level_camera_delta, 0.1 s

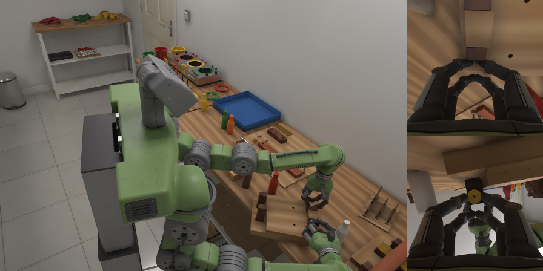R 451 879 656, 14 33 93, -97 -15 20, 21, tips 18 -19 145, 18 17 146, -18 6 143, -18 -6 143. L 472 892 776, -1 100 0, -98 -1 19, 6, tips 18 12 145, 18 -10 144, -18 -4 146, -18 5 145. Base. Camera 961, 2 59 80, 100 -4 0

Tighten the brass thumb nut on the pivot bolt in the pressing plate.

R508503498510500551485t500510496i500484494m500489495r500511495 L501500500500500500494t500462473i500551447m500552442r500448444 B500500500
